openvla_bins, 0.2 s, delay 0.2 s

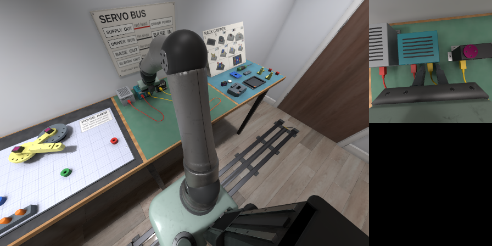R -221 -188 770, -24 30 92, 81 -45 37, 27. Camera 526, 0 -62 -78

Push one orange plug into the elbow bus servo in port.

141 127 112 128 119 116 62
